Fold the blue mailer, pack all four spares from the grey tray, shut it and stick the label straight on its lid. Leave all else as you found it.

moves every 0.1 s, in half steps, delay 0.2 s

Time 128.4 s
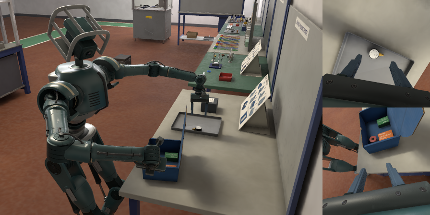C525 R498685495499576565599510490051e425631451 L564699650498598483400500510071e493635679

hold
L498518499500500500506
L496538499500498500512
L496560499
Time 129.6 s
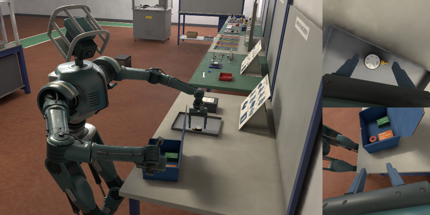C525 R498685495499576565599510490051e425631451 L563724650498598482400500508083e494645674

hold
hold
L500500500500500500460
L500500500500500500460
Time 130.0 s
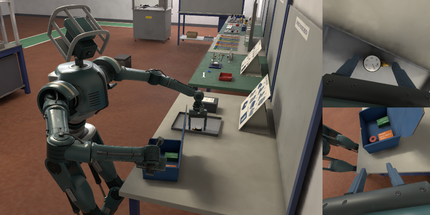C525 R498685495499576565599510490051e425631451 L563725650498598482400500508083e494646673

L500500500500500500460
L500500500500500500460
L500500500500500500460
L500500500500500500490
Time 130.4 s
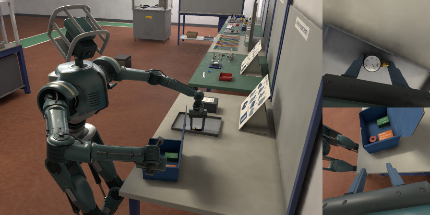C525 R498685495499576565599510490051e425631451 L563725650498598482400500508060e494646673

L500498500500500500490
L500488500500500500490
L500474500
L500454500
L500442500
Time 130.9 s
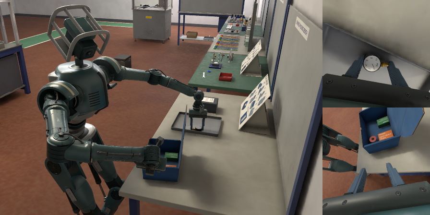C525 R498685495499576565599510490051e425631451 L563724650498598482400500508059e494645674

L500442500
L500454500
L500472500
L500490500
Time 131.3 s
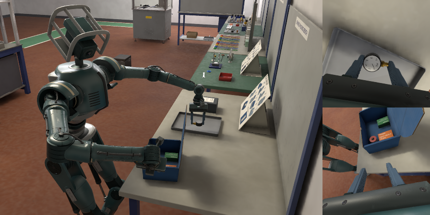C525 R498685495499576565599510490051e425631451 L563713650499598482400500508059e493640677

hold
hold
L490484493e491486513
L480468486501498498500e489476524
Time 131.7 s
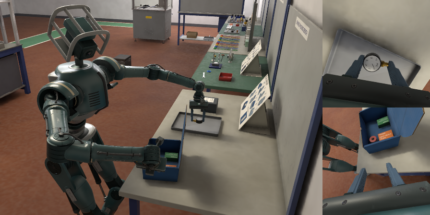C525 R498685495499576565599510490051e425631451 L563710650498598482400500508059e492640678

L468454480500494500500
L459452474499488502500
L460464473499478502500
L464482475500470500500
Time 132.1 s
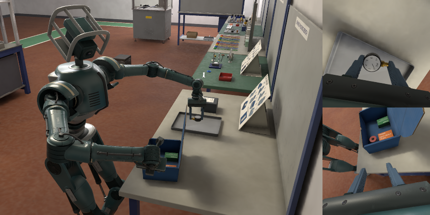C525 R498685495499576565599510490051e425631451 L558703646499598483400500505059e488635684

L467492477499464502500
L467494477499462502500
L467496477499462502500
L469496479500462500500
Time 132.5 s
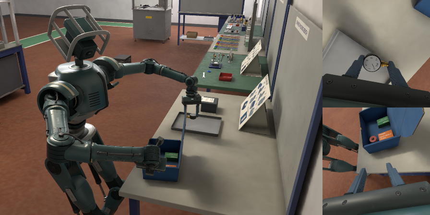C525 R498685495499576565599510490051e425631451 L550699641503598483402500481059e484633689

L467494477500462500500
L467494477499462502500
L469496479499462502500
L469496479499462502500
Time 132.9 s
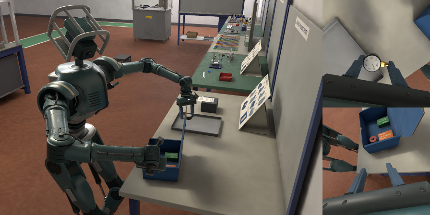C525 R498685495499576565599510490051e425631451 L543698636508598485411501455059e481633692

L467496477500462500500
L467494477500464500500
L463494472499466502500
L459496465499470502500
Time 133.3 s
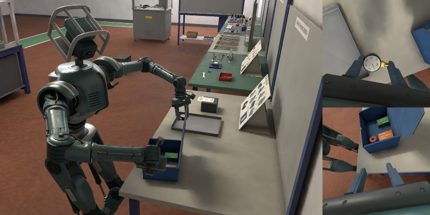C525 R498685495499576565599510490051e425631451 L536697631512598487427500432059e479633693

L449498448500480500500e511498491
L440500432500490500500e522496481
L433500420500496500500e531504473
L433500418499496502500
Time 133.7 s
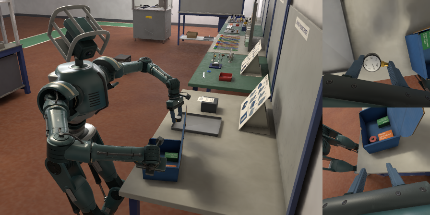C525 R498684495499576565599510490051e425631451 L526697622514598490441500419059e481632691

L441500420499490502500
L450502424499480502500
L457504425499472502500
L466504426500466500500
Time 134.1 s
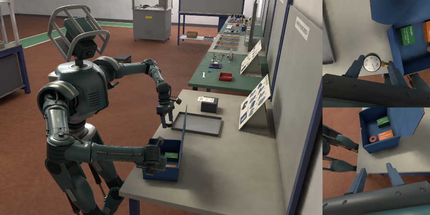C525 R498685495499576565599510490051e425631451 L513697605515598490446500416059e490636682

L470504426500462500500
L469506428499462502500e540516413
L473510430499464502500e533516416
L476520433500468500500e526522416
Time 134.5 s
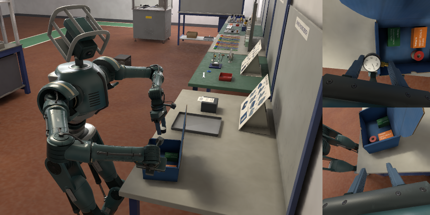C525 R498685495499576565599510490051e425631451 L506698589517598494469500405059e500640665

L485546444500478500500
L495570458498488499500
L501584477497494501500
L502588489
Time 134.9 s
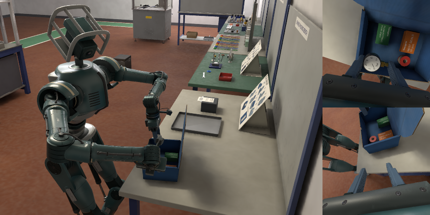C525 R498685495499576565599510490051e425631451 L502705576517598498488500401059e503647650

L502576497500500500500
L501556498e494520491
L500532500
L501520503500500500516
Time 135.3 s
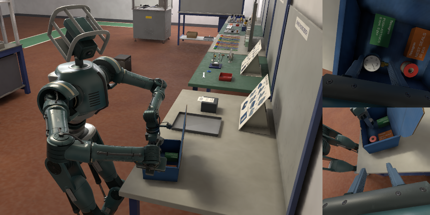C525 R498685495499576565599510490051e425631451 L502722574517599498490500401059e501654648

hold
hold
hold
L500500500
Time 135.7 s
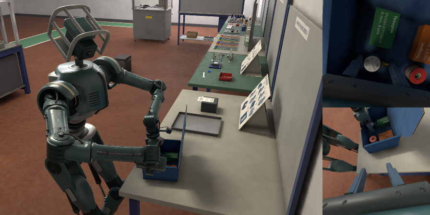C525 R498685495499576565599510490051e425631451 L502726574517599498490500401074e501655648

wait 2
R500500490500504500500 L498486499
R498498479500510500500 L497466501
R495496465500518500500 L494444501
R495496458500522500500 L490428500
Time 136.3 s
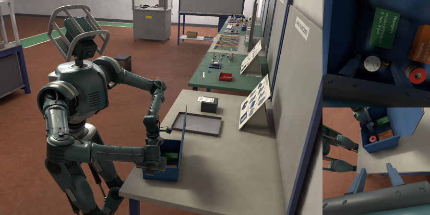C525 R498685493500576565599510488051e423631450 L502723574517599498490500401075e501654648

R497498462499520502500 L487418501
R498498474499514502500 L487422501e513460499
R499498487498508499500 L490438500
L493456500
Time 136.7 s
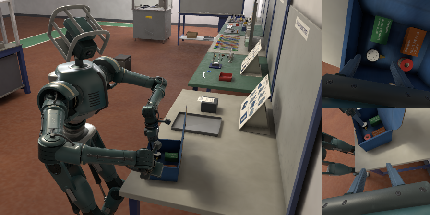C525 R497684486509576564596511474051e417631448 L500708574517598498490500401075e503647649

L498472499500506500500
L502478497498514499500
L506474495497524498500
R500500500 L510466492495532497494
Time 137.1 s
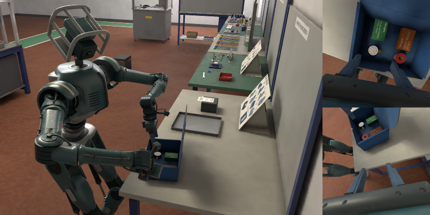C525 R497684485511576564595510471051e416631448 L499699574517598497487500401075e504643649

L511462491495536497500
L510462490495538497500
L510462490495538497500
L510460490495538497493
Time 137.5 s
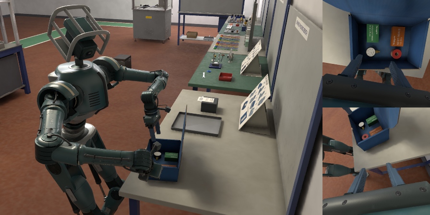C525 R497684485511576564595510472051e416631448 L501692572518598490464497407069e505639652

L511460491495538497500
L512460489495538497500
L511460488497538498500
L510460490497538498494e500476507
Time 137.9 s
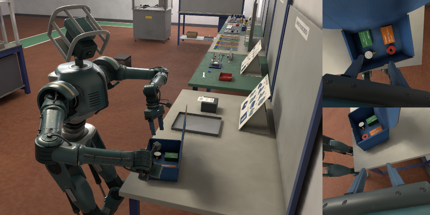C525 R497684485511576564595510472051e416631448 L503683570516597481439495421062e504635655

L510460490495538497500
L511460491494536498500
L511460491494536498500
L510460490495538497500
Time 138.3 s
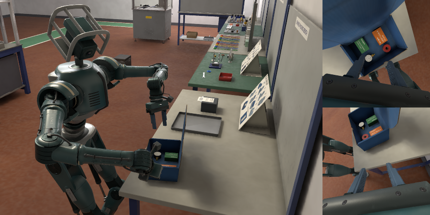C525 R497684485511576564595510472051e416631448 L505675567511596474419494442056e504631657

L510462490495538497500
L510464490495534497489
L507472493497526498500
L503480495497520498500
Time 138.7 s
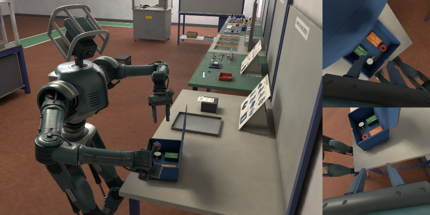C525 R497684485511576564595510472051e416631448 L508666565505595468406493466056e504628657

L502490497
hold
hold
hold
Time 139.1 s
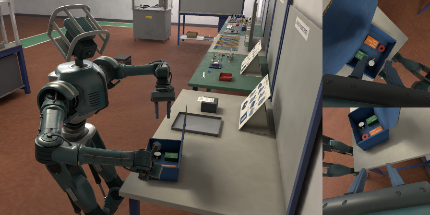C525 R497684485511576564595510472051e416631448 L509663564502594465403494478045e504628657

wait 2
B497497505
B491491519
B483482537
B477476550
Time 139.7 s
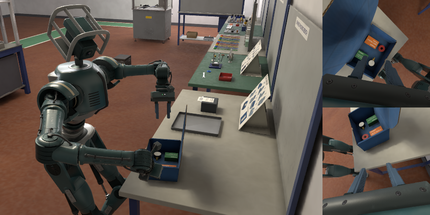C525 R497684486509576564596510474051e418631447 L507663566503594466403494475045e501628658

B476474553
B480478545
B487486529
hold
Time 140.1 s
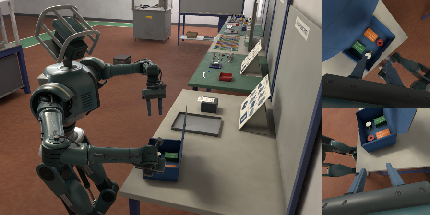C525 R498684493500576565599510488051e425631444 L496663574508594466408494462045e477628664

hold
hold
hold
hold
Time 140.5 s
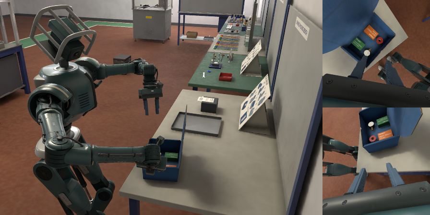C525 R498684494499576565599510490051e426631443 L495663575509594466409494460045e474628664

hold
hold
R514494507 L508494498499506497500
R531484514 L518488498499512494500
R555474523 L532482495498520492500
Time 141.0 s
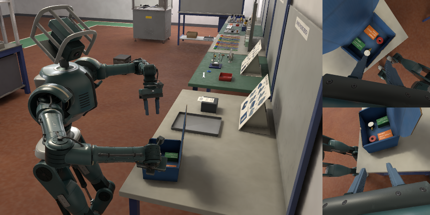C525 R499684494499576565599510490051e427631444 L495663575509594466408494460045e474628664

R572466530499500497500 L542476495497528491500
R582460537 L548470494496530488500
R582460537 L548470494495530487500
R580464538e572484561 L548470494496532485500
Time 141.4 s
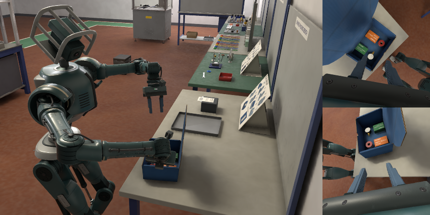C525 R511678500499576565599509490051e440630451 L503658574508593463403499476045e475627662

R572472537499500497494e563486560 L548472494496532488500
R552490538e547494549 L553470493496528488500
R533512537501500498491e531502536 L561474493498524489500
R514530536e515514520 L572478491498516492500
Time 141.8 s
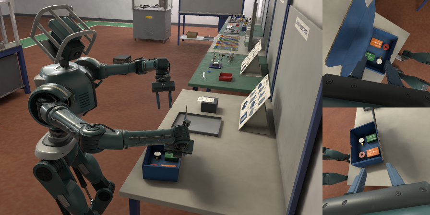C525 R527670508500576565599508490045e453627464 L513652572508591458400508499045e477625658

R503538534500500500495e505518511 L581484488498508496500
R499534526 L572498487
R500524517498500499464 L557516484501500498495
R500510510 L535532480
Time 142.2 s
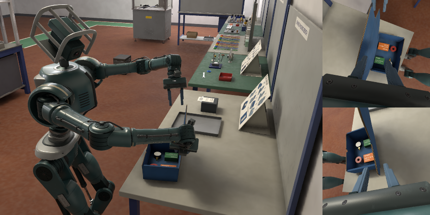C525 R530677515500576565599508491036e456630467 L529648570507590456401512510045e481623648

R499504504500500500500 L516542477500500500492
L505538482
L502528487
L500514493
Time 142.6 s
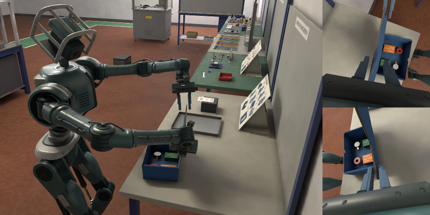C525 R530679517500576564599508490005e456631468 L535655566507590457401512510032e482625642

L499504497
hold
L500500500500498500468
hold
hold
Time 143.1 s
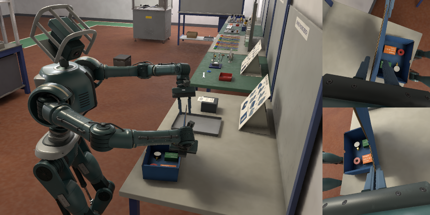C525 R530679517500576565599508490002e456631468 L535657565507590457401513510032e482626642

hold
hold
hold
L504498501
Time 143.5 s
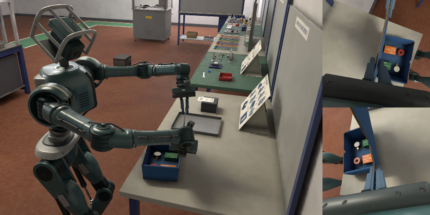C525 R530679517500576565599508490002e456631468 L535657565507590457401512509005e482626642

L506498502499498497500
hold
hold
L502498501497496486500
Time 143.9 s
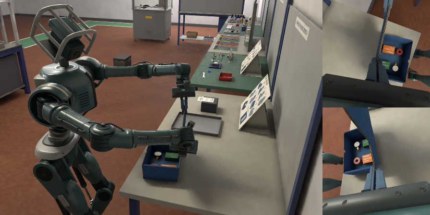C525 R530679517501576565599508490002e456631468 L535657565505590457401511511002e482626642

L496500502497496476500
L491500503495496468500
L488500504496496461500
L488502504495496458500e482504558
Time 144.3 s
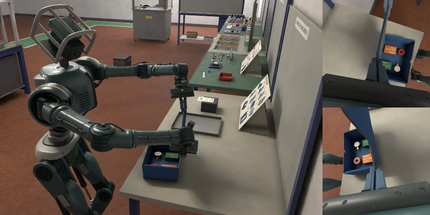C525 R530679517501576564599507490002e456631468 L534657565514589456403521511002e481628648

L488502504497496459500e482502551
L488504504496496461500
L488506504496496461500
L488506504497498459500
